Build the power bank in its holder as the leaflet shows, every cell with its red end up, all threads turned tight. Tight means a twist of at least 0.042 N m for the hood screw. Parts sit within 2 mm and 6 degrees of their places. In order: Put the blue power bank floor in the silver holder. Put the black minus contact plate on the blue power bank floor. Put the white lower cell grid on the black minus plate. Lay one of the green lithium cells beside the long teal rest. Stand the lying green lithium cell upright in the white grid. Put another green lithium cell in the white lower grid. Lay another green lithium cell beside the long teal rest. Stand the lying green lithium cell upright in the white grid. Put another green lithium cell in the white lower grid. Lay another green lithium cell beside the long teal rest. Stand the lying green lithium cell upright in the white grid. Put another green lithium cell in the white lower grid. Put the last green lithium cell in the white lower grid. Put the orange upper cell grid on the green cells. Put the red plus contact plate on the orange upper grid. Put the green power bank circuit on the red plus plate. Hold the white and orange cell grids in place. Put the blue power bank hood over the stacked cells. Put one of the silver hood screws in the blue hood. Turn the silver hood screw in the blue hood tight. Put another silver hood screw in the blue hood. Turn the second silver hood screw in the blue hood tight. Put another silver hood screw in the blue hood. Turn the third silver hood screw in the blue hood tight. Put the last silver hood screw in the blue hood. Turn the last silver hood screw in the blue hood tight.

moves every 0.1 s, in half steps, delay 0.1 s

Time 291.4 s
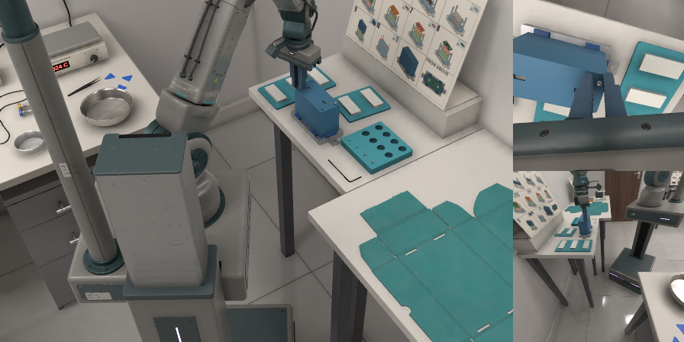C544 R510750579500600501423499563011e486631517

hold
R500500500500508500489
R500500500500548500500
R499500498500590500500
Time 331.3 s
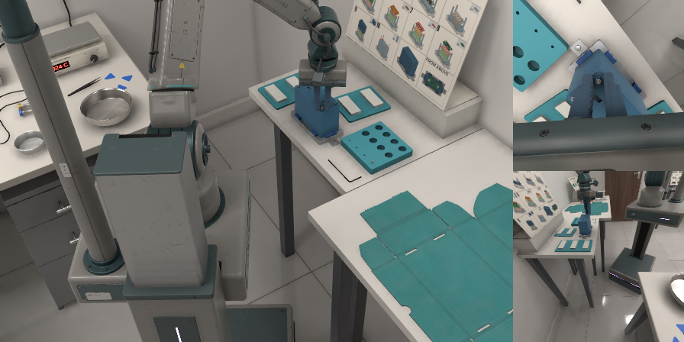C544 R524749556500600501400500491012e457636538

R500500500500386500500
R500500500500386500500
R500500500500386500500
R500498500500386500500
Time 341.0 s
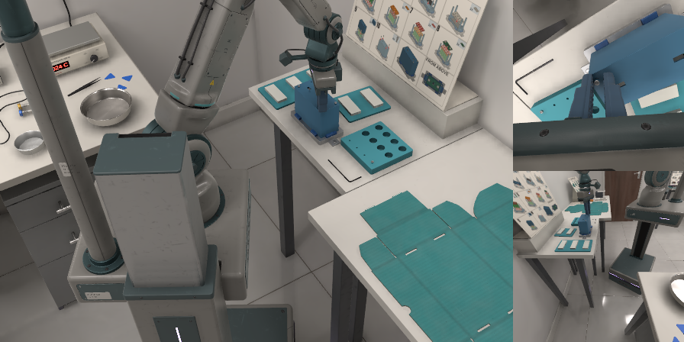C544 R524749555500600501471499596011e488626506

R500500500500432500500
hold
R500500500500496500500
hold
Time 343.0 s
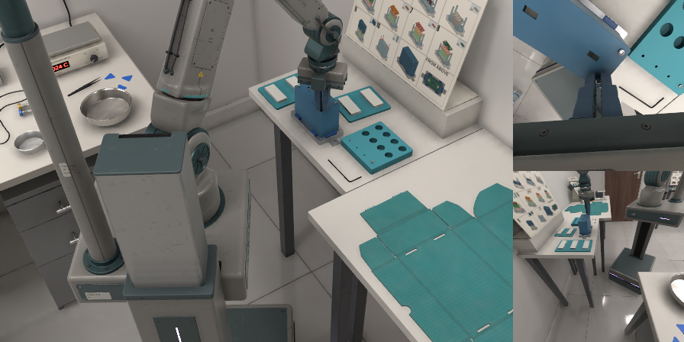C544 R524750555500600500585500447005e474627520

R499500503502614499500
R499500503500616500500
R501500502500616500500
R501500502500616500500
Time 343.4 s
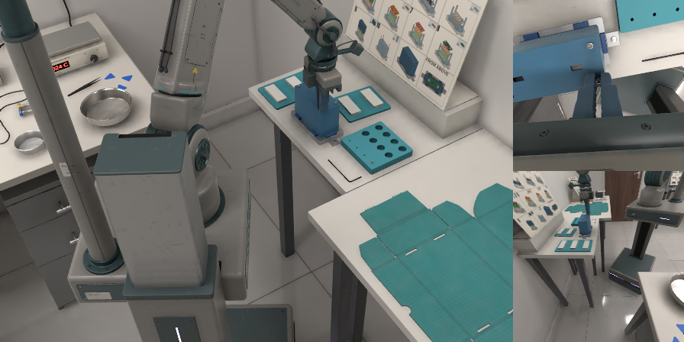C544 R524750555500600500518500402005e468629527

R501500502502614499500
R501500502502614499500
R500500500500614500500
R500500500500616500500
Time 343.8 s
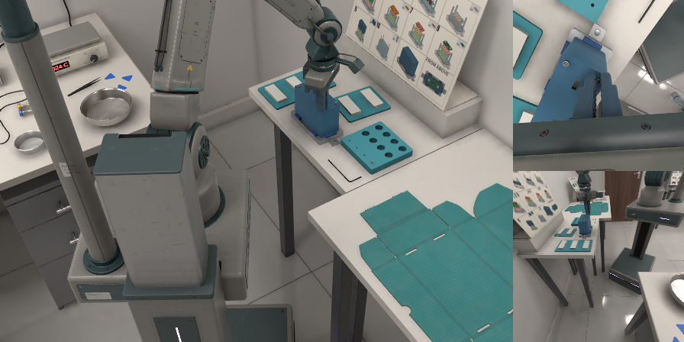C544 R524750555500600500439500421005e462632533

R500500500500616500500
R500500500500614500500
R500500500500614500500
R500500500500614500500
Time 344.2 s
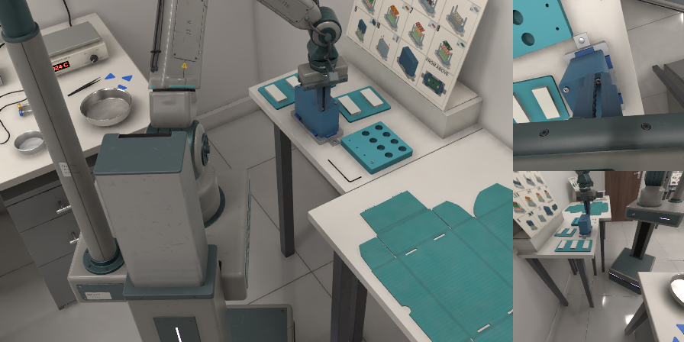C544 R524750556500600500400500492005e456637540

R500498500500616500500
R500498500500616500500
R500500500500614500500
R499500498500614500500
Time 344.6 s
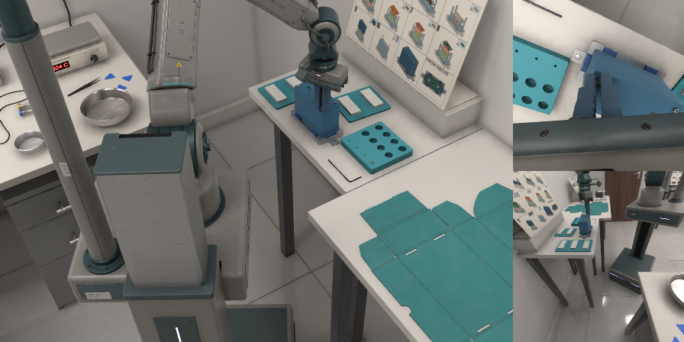C544 R524750556500600501428499569005e451643547

R500500500500606500500e471540533
R500498500500568500500
R498498501500526500500
hold
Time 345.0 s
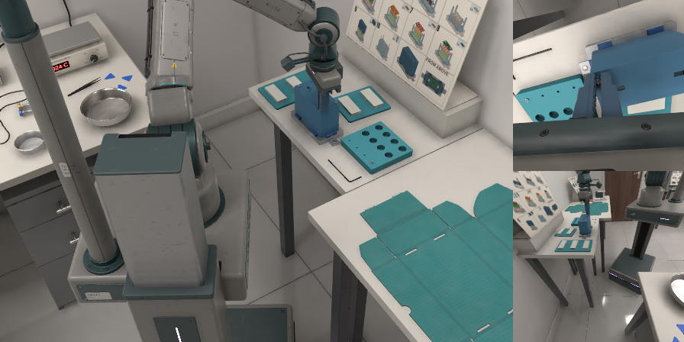C544 R524750555500600501471499596005e447649551

R500500500500500500500
R500500500500492500510
R498500501500454500506
R498498501500412500500
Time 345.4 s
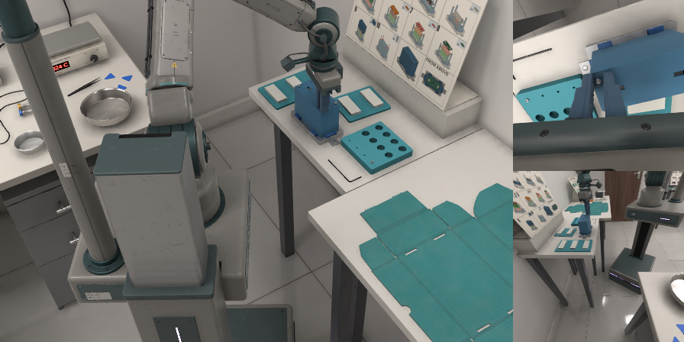C544 R524750556500600501459499591015e448647550

R501498497500390500500
R501500497500384500500
R500500500500384500500
R500500500499384498500
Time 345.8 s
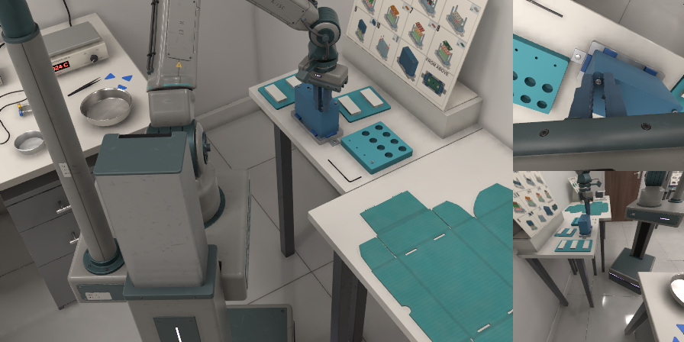C544 R524750555500600501405499532011e453640543

R500498500499386498500
R500498500500386500500e526476470
R500500500500386500500
R500500500500384500500
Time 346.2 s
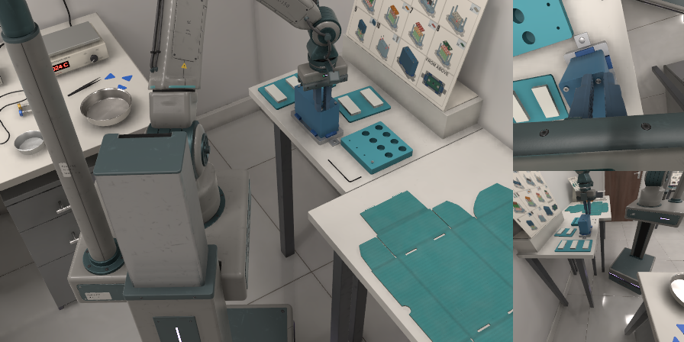C544 R524750555500600501413500451011e459634536

R500500500500384500500
R500498500500386500500
R500500500500386500500
R500500500500386500500
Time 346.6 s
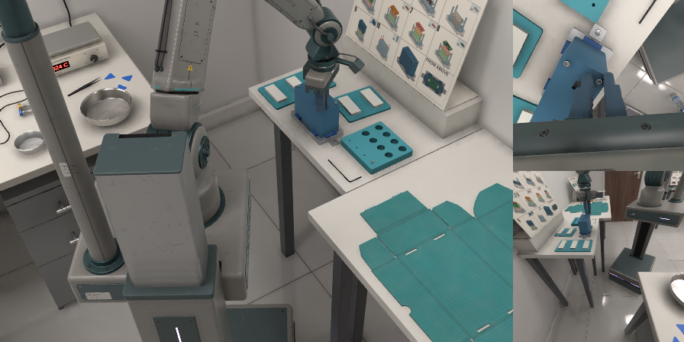C544 R524750555500600501478501403011e465630529

R500500500500386500500
R501498502499384498500
R500498500499384498500
R500500500500386500500
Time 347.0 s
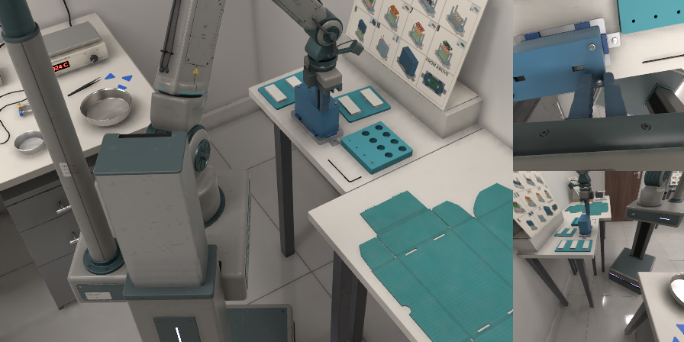C544 R524749556501600501558500418011e471627523

R500500500498386501500
R500500500500386500500
R500500500500386500500
R500500500499386498500
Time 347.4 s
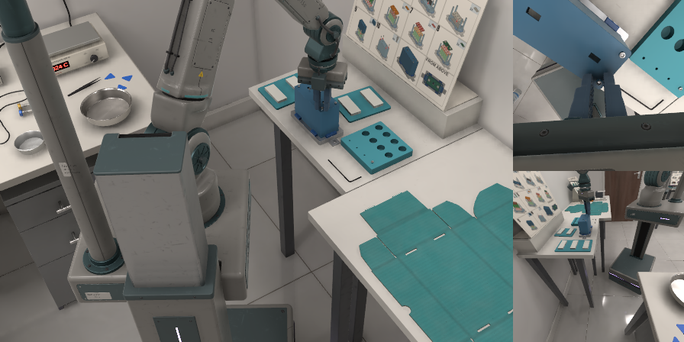C544 R524750555500600501599500488011e476626517

R501500502499384498500
R500500500500384500500
R500498500500386500500e519498480
R500498500500386500500
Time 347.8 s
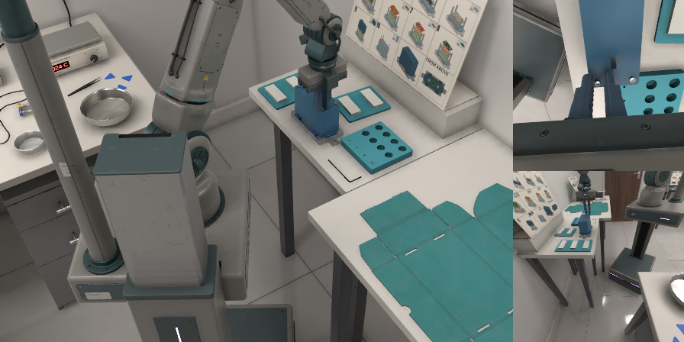C544 R524749555500600501575499566011e481626513

R498500501499386498500
R499500498499386498500
R500500500498386501500
R500500500498386501500
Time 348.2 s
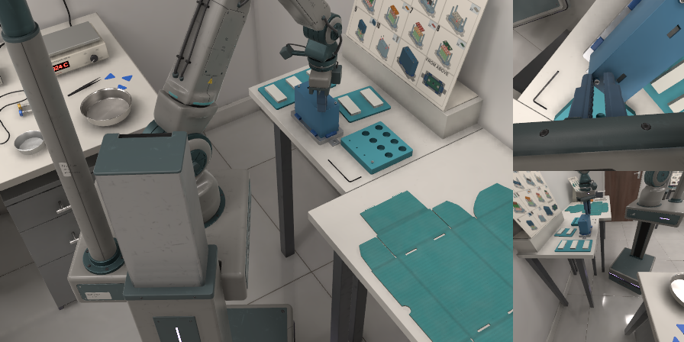C544 R524749555500600501502499600011e486626508

R500500500500386500500
R500500500500392500500
R500500500500430500500
hold
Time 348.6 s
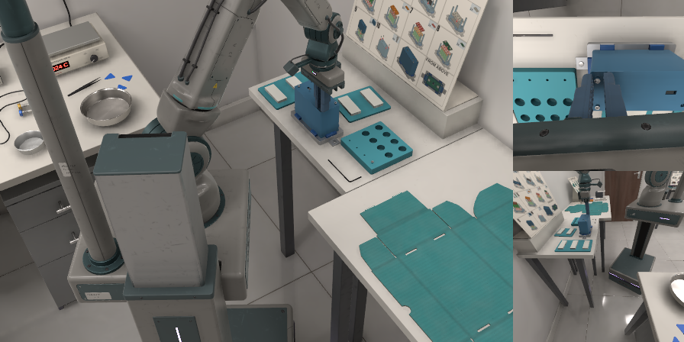C544 R524749556500600501436499577011e491627504

hold
hold
R500500500500546500489
R500500500500592500500
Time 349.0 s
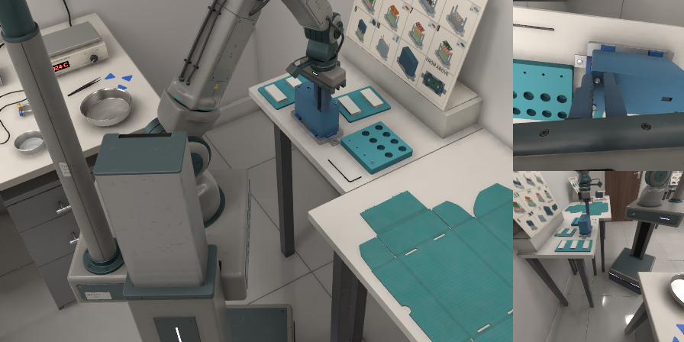C544 R524749555500600501445499583011e490627504

R498500501500614500500
R498500501502616499500
R498500501502616499500
R499498503501616502500
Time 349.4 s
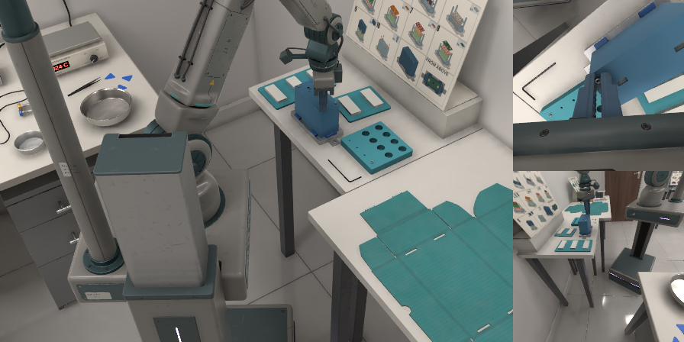C544 R524750555501600501524499597005e485626509

R497498504501616502500
R497500504500616500500
R499500503502616499500
R499500503502616499500
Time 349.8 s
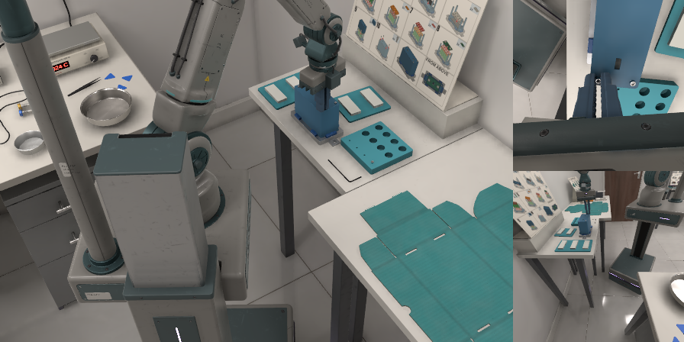C544 R524750555500600500588499547005e480626514

R499500503503616501500
R499500503501616502500
R499500503501616502500
R500500504500616500500
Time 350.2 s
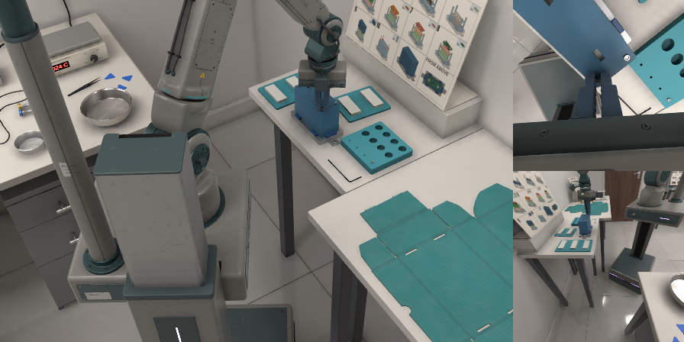C544 R524750555500600500594500466005e475626519

R500500504502616499500
R499500503502616499500
R499500503502616499500
R499500503500616500500
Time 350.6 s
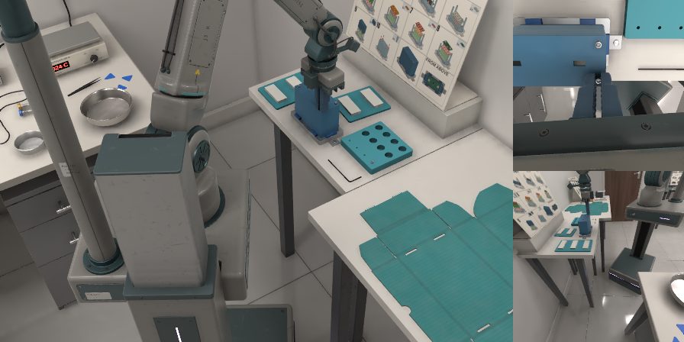C544 R524750555500600500538500407005e470628524

R499500503501614502500
R501500502503614501500
R500500500502616499500
R500500500500616500500
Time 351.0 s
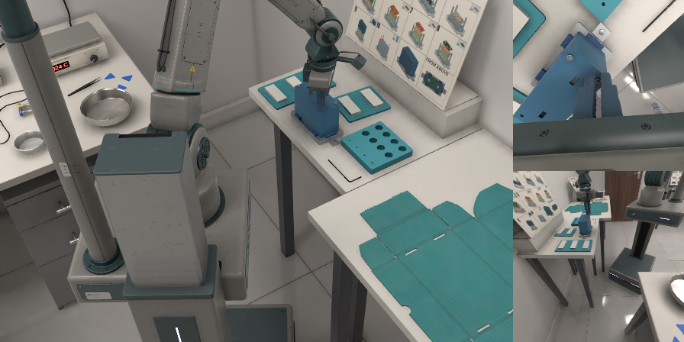C544 R524750555500600501456501410005e465630530

R500500500500614500500
R500500500500614500500e467524538
R499500498500616500500
R499498498500614500500
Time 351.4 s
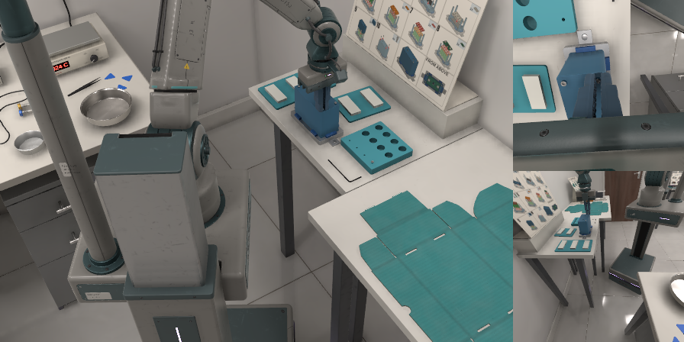C544 R524750556500600501404500472005e458635537

R497500499500614500500
R497500499498614501500
R497500499499616503500
R497500499501616502500
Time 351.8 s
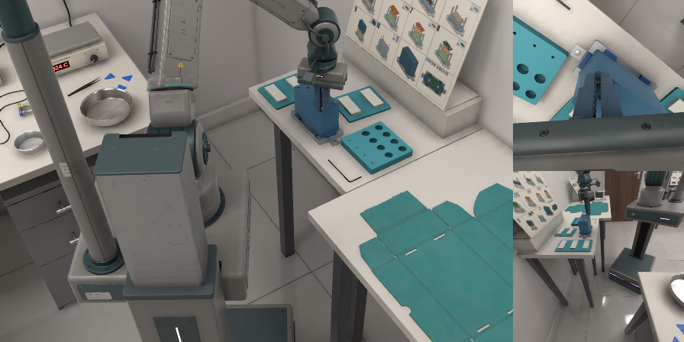C544 R524750555500600501415499553005e452641544

R497500499500614500500
R497500499498606501500
R498500501498568501500
R498500501500526500500
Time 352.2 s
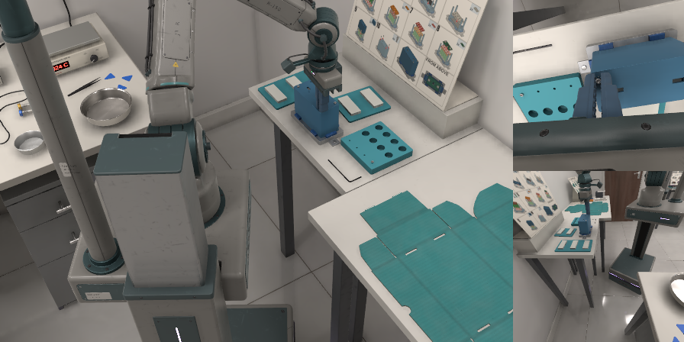C544 R524750555500600501469499595005e448647550

hold
hold
R498500501500452500510
R498500501500406500506e519472475
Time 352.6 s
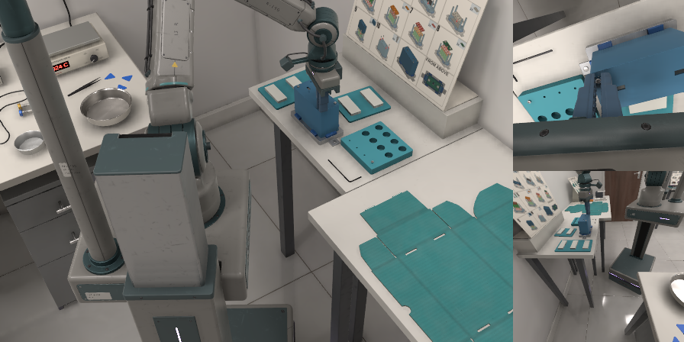C544 R524750555501600501461499592015e448646549

R499500498498384501500
R500500500498384501500
R500500500500384500500
R502498499500384500500
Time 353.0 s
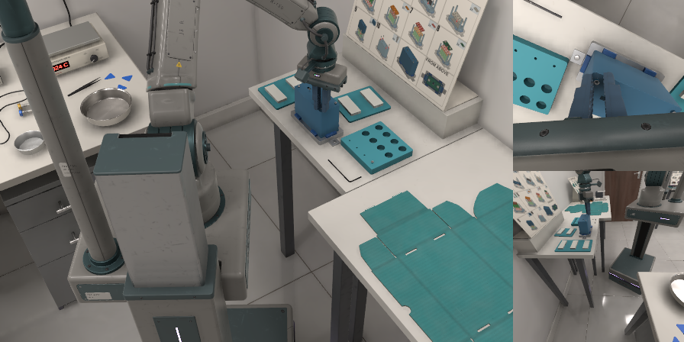C544 R523750556500600500405500532011e453639542

R500498500500386500500
R500500500500386500500
R500500500500386500500
R500500500500384500500
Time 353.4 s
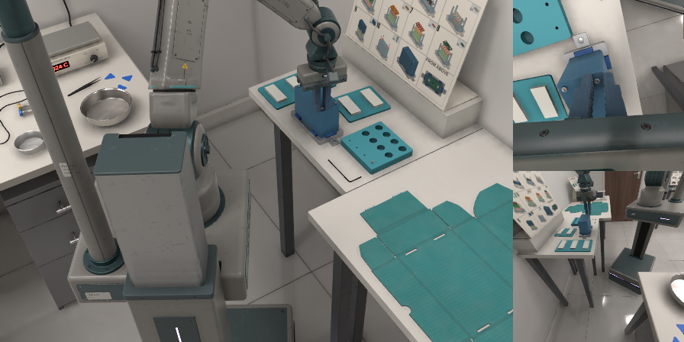C544 R523750555500600500413500451011e460633535

R500500500500384500500
R500500500500386500500
R500498500500386500500e523488474
R500500500500386500500
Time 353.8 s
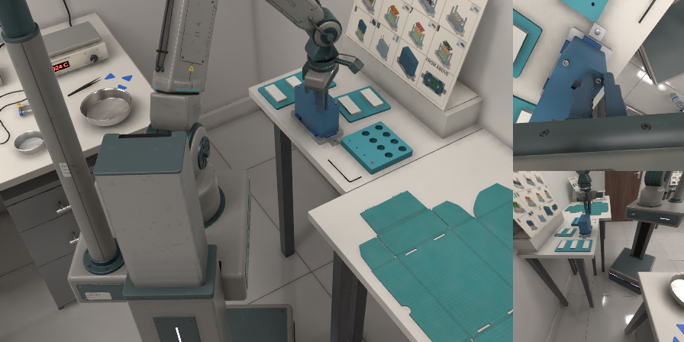C544 R524750555500600501478501403011e466630528

R500500500500386500500
R500500500500386500500
R500498500500384500500
R500500500499384498500
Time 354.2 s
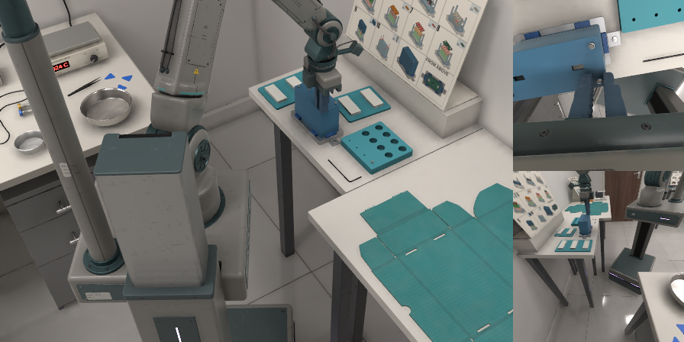C544 R524750555500600501558501418011e471627522

R500500500499386498500
R500500500500386500500
R500500500498386501500
R500500500500386500500
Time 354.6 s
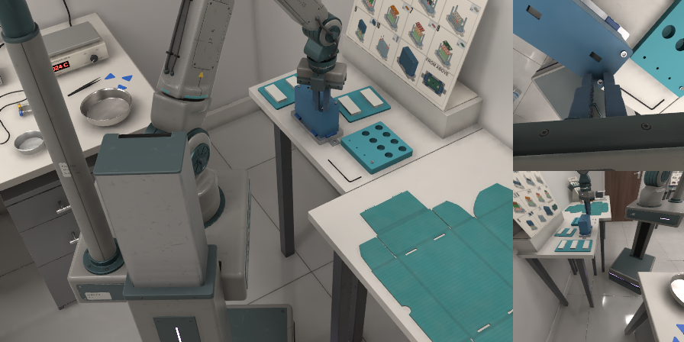C544 R524750555500600501599500488011e477626517

R500500500500384500500
R500500500499384498500
R500500500499386498500
R498500501500386500500
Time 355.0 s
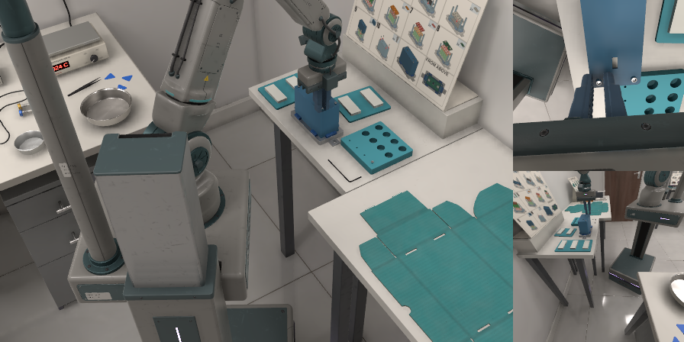C544 R524750555501600501575499566011e482626512

R500500500500386500500
R500500500500386500500
R500500500500386500500
R500500500500386500500
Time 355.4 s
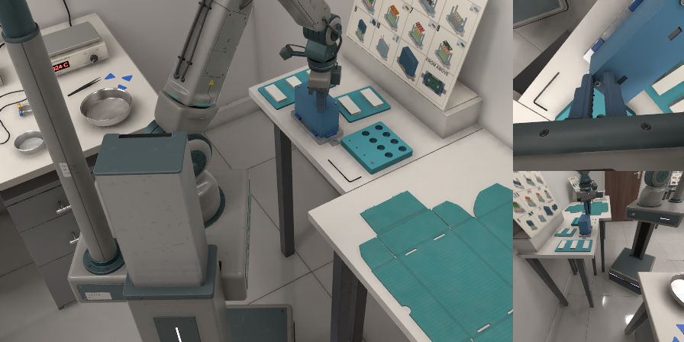C544 R523750555500600501502499600011e487626507

R500500500499384498500
R500500500499392498500e518504483
R500500500500432500500
hold
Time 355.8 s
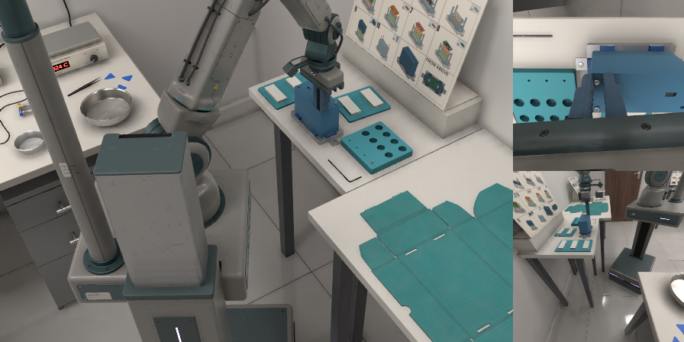C544 R524750555500600501437499577011e491627503

R500500500500496500500
hold
R500500500500500500495
hold
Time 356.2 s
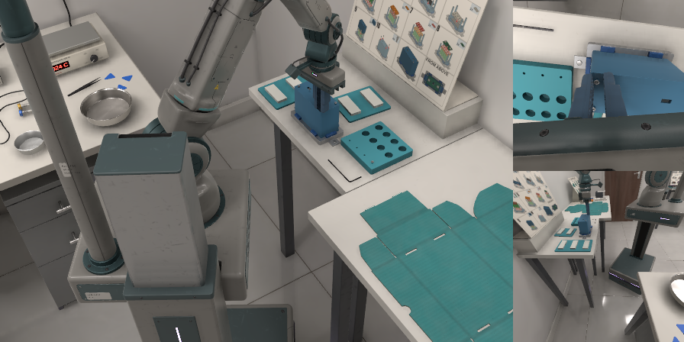C544 R524750555500600501435499576006e491627503

R498500501500502500497
hold
R498500501500500500500
hold
hold
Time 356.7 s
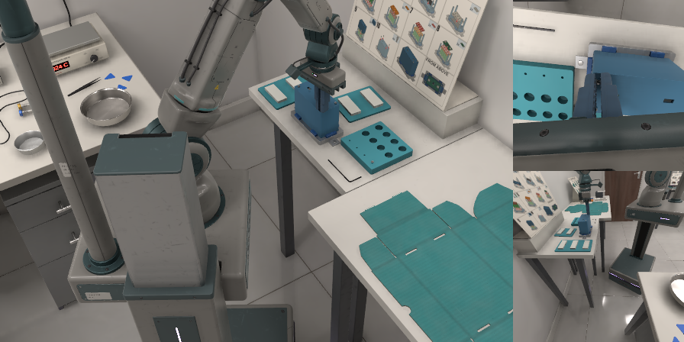C544 R524750555500600501435500576005e491627503

R497498504501546502500
R497498504501594502500
R497498504501614502500
R498500501500616500500
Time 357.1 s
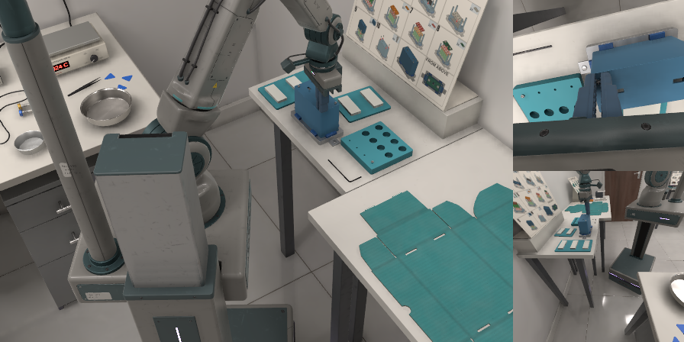C544 R524750555500600501482499598005e488626506

R498500501500616500500
R498500501501616502500
R496498502501616502500
R496498502500616500500
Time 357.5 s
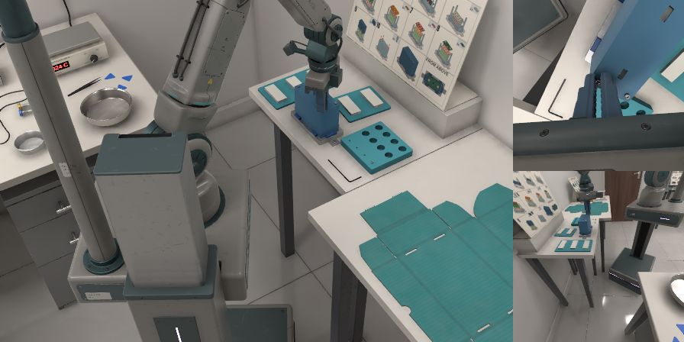C544 R524750555500600501561499579005e483626511

R497498504500616500500
R499500503503616501500
R498500501503616501500
R498500501501610502500
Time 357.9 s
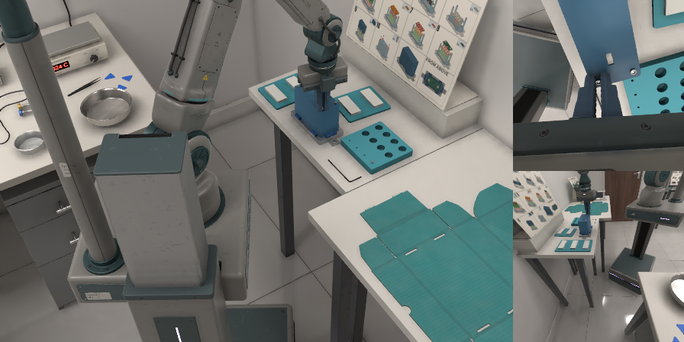C544 R524750555500600501600500507005e478626515

R496498502501584502500
R496498502500556500500
R498500501500542500500
R498500501501538502500
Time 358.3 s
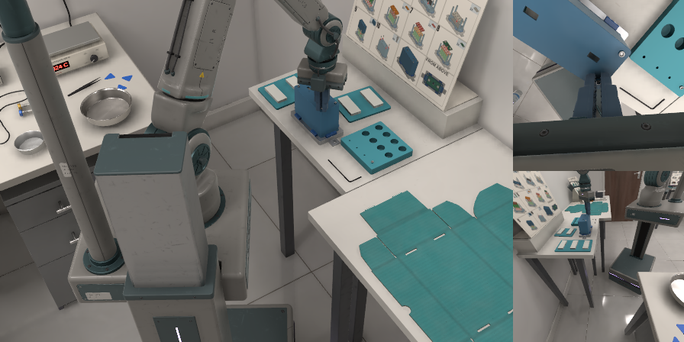C544 R524750555501600501591500460005e475626518

R498500501501538502500e488502512
R498500501500542500500
R498500501500568500500
R498500501501596502500
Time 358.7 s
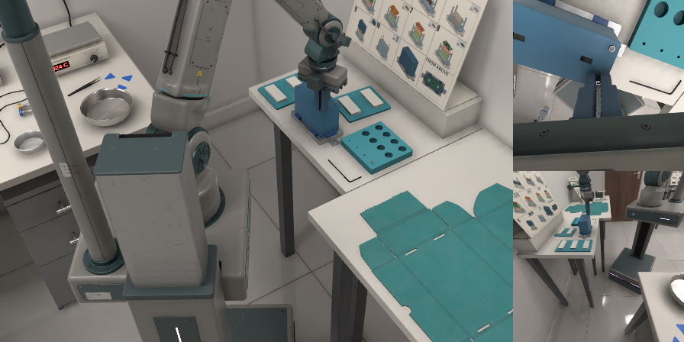C544 R524750555500600501571500430005e472627521

R498500501501612502500
R496500502501616502500
R498500501500616500500
R498500501500614500500
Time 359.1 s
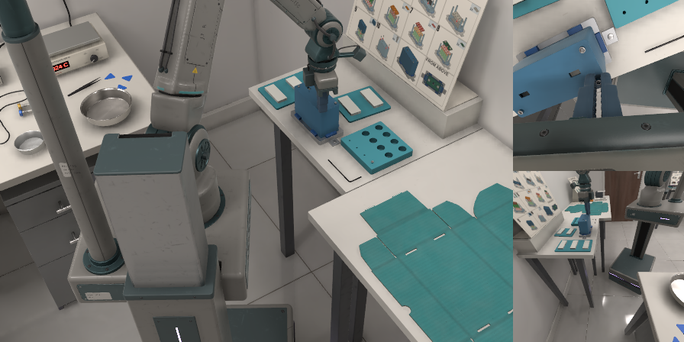C544 R524750555500600501496501400005e467629527

R498500501501614502500
R498500501501614502500
R498500501500616500500
R498500501500610500500
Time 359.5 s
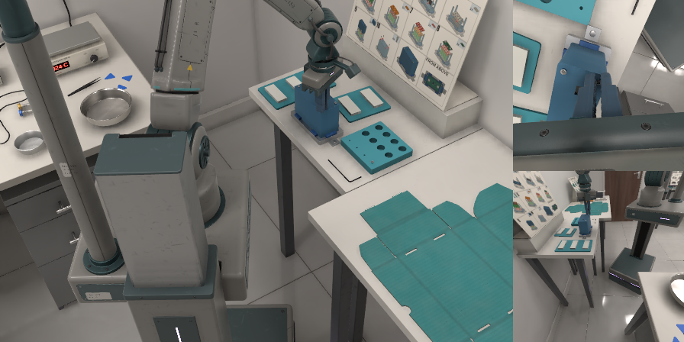C544 R524750555500600501424500435005e461632533

R498500501500584500500
R498500501500556500500
R498500501502542499500
R498500501502538499500
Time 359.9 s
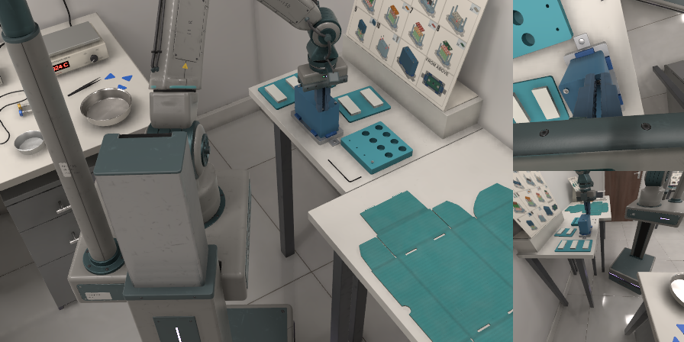C544 R524750555500600501402501479005e458635537

R498500501501536502500
R498500501501542502500e486514518
R498500501500568500500
R498500501500598500500
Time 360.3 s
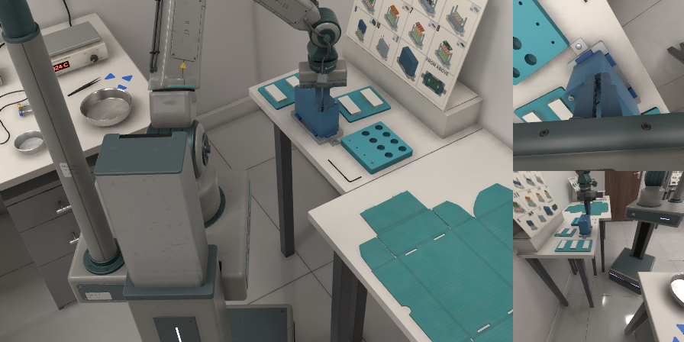C544 R524750555500600501401500515005e455638541

R498500501501612502500
R498500501501610502500
R500500500500476500500
hold
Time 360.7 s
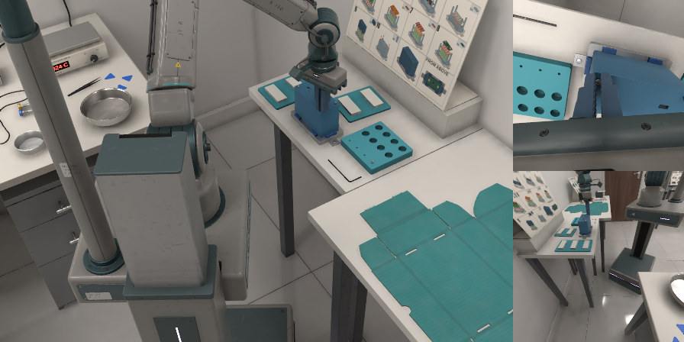C544 R524750555500600500419500558005e451642545

hold
hold
hold
R500500500500500500500
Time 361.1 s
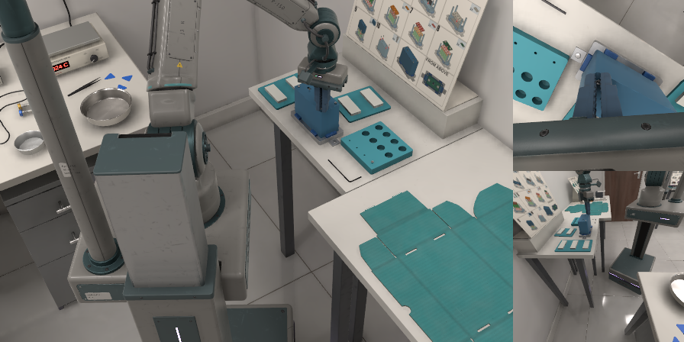C544 R524750555500600501410500544005e453640544

hold
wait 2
R500500500500458500510
R498500501500418500506
R500500500500400500500
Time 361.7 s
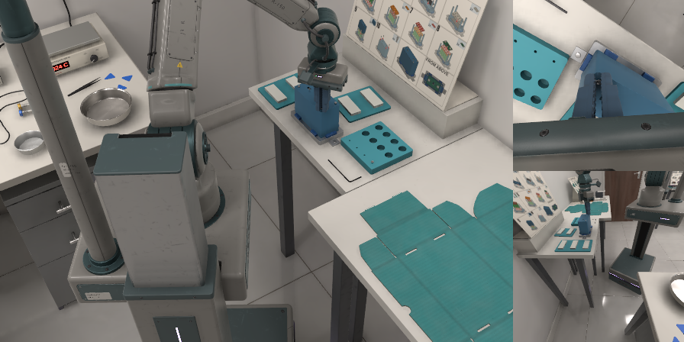C544 R524750555500600501403500525014e455638541

R500500500500400500500
R500500500500398500500
R500500500499398498500
R500500500499400498500
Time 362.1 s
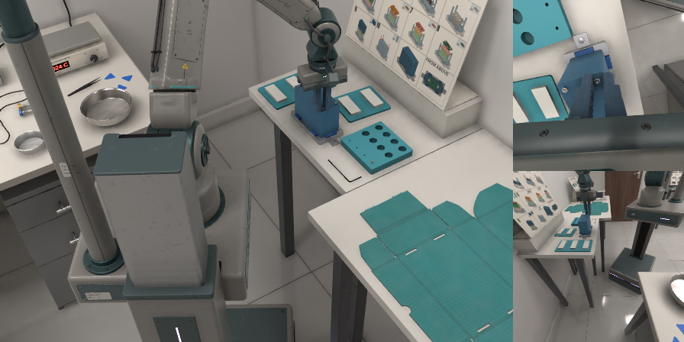C544 R524750555500600501411501454011e460633534

R500500500500400500500
R499500498500400500500
R499500498500400500500
R500498500500400500500
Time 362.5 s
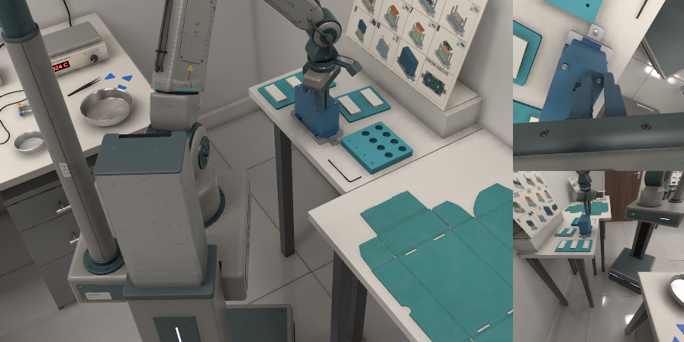C544 R524750555501600501465501406011e466630528

R500498500500400500500
R500500500499400498500
R500500500499400498500
R500500500498400501500
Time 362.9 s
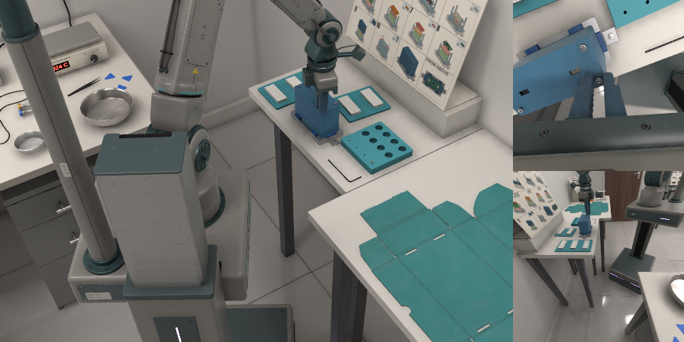C544 R524750555501600501536501407011e471627523

R500500500498406501500
R500500500500440500500
R500498500500476500500
hold
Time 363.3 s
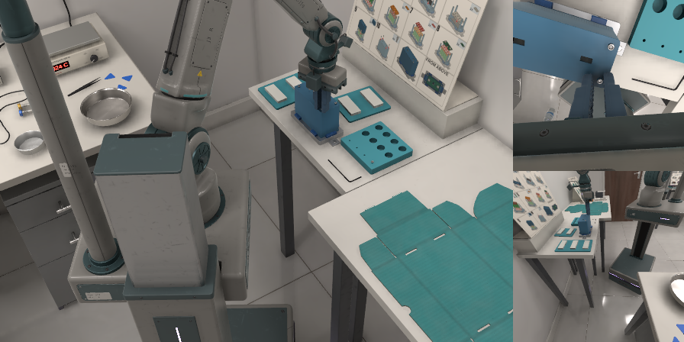C544 R524750555500600501579500439011e474627520

hold
R500502500500502500496
hold
R498500501500500500497
